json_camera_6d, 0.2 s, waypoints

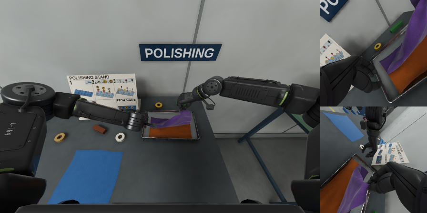R 118 13 571, -1 57 82, -99 -12 8, 0, tips 11 32 105, 19 42 105, 2 41 106, -11 38 102, -23 39 92. L -83 103 614, 1 67 74, -4 74 -67, 20, tips 13 -23 104, 18 -56 105, 4 -56 105, -11 -56 102, -23 -58 92. Base. Head 0 48. Camera 629, 0 -67 -75
{"right": {"position": [0.118, 0.013, 0.571], "rotation": [-0.146, 0.815, -0.561, -0.989, -0.123, 0.078], "gripper": 0.000, "thumb": [0.011, 0.032, 0.105], "index": [0.019, 0.042, 0.105], "middle": [0.002, 0.041, 0.106], "ring": [-0.011, 0.038, 0.102], "little": [-0.023, 0.039, 0.092]}, "left": {"position": [-0.083, 0.103, 0.614], "rotation": [0.999, 0.022, -0.030, -0.037, 0.743, -0.668], "gripper": 0.020, "thumb": [0.013, -0.023, 0.104], "index": [0.018, -0.056, 0.105], "middle": [0.004, -0.056, 0.105], "ring": [-0.011, -0.056, 0.102], "little": [-0.023, -0.058, 0.092]}, "base": [0.000, 0.000, 0.000], "head": [-0.001, 0.838]}

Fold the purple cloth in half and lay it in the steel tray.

{"right": {"position": [0.108, -0.007, 0.541], "rotation": [-0.239, 0.815, -0.528, -0.971, -0.196, 0.137], "gripper": 0.000, "thumb": [0.014, 0.049, 0.100], "index": [0.017, 0.033, 0.102], "middle": [0.003, 0.036, 0.104], "ring": [-0.011, 0.038, 0.102], "little": [-0.023, 0.039, 0.092]}, "left": {"position": [-0.083, 0.103, 0.614], "rotation": [0.999, 0.022, -0.030, -0.037, 0.744, -0.668], "gripper": 0.020, "thumb": [0.013, -0.023, 0.104], "index": [0.018, -0.056, 0.105], "middle": [0.004, -0.055, 0.105], "ring": [-0.011, -0.056, 0.102], "little": [-0.023, -0.058, 0.092]}, "base": [0.000, 0.000, 0.000], "head": [-0.002, 0.837]}
